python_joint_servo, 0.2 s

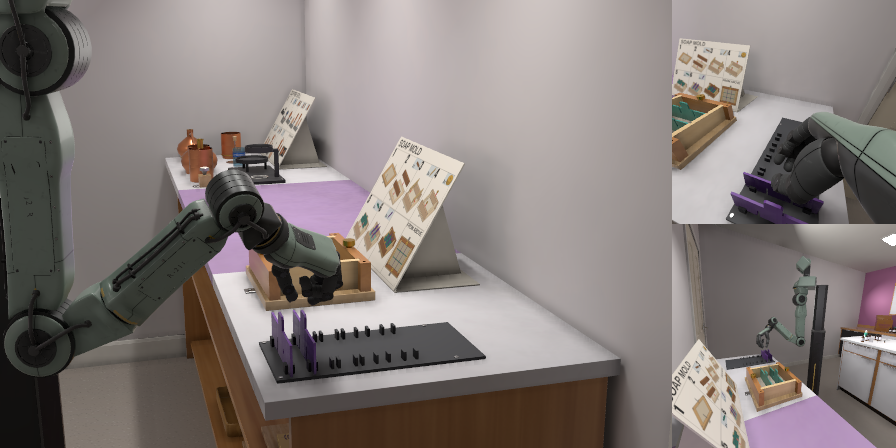R joints -30 -9 141 32 -95 11, 297 309 120, -34 37 -86, 73 68 0, 13, tips 20 40 148, 31 72 150, 8 73 150, -13 48 79. Torso joints 686. Base. Camera 984 -833 559, -46 85 -24, 88 48 -1
arm.servo_j([-0.531, -0.165, 2.454, 0.554, -1.649, 0.190])
arm.gripper.move(0.013)
arm.move_thumb(0.020, 0.040, 0.148)
arm.move_index(0.031, 0.072, 0.150)
arm.move_middle(0.008, 0.073, 0.150)
arm.move_ring(-0.013, 0.048, 0.079)
torso.move(0.686)
base.move(0.000, 0.000, 0.000)

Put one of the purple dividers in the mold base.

arm.servo_j([-0.535, -0.167, 2.457, 0.545, -1.646, 0.185])
arm.move_thumb(0.020, 0.039, 0.148)
arm.move_middle(0.008, 0.072, 0.150)
arm.move_ring(-0.014, 0.049, 0.079)
base.move(0.000, 0.000, -0.001)
